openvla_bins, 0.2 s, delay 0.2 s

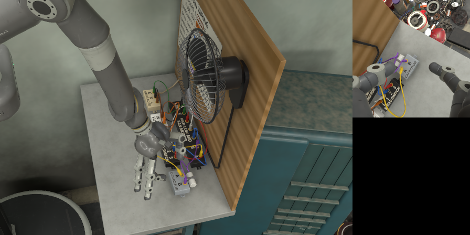R -14 153 1266, 45 69 57, -68 68 -28, 63, tips 0 -41 166, 30 125 157, 0 45 175, -30 124 157. Base. Camera 1211, 7 -68 -73

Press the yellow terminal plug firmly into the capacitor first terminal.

125 124 141 114 118 114 79 128 128 128 128 128 128 128 123 128 128 128 128 128 128 128
